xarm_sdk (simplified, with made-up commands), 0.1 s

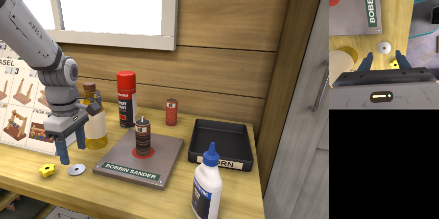R 489 6 64, 0 -1 -100, -99 15 0, 62. Camera 25 -279 418, 91 8 -41, 9 -100 2
arm.set_servo_cartesian([489.1, 6.5, 64.2, 179.9, -0.4, -98.8])
arm.set_gripper_position(481)

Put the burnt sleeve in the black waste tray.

arm.set_servo_cartesian([489.9, 3.7, 117.0, 179.8, -0.4, -98.9])
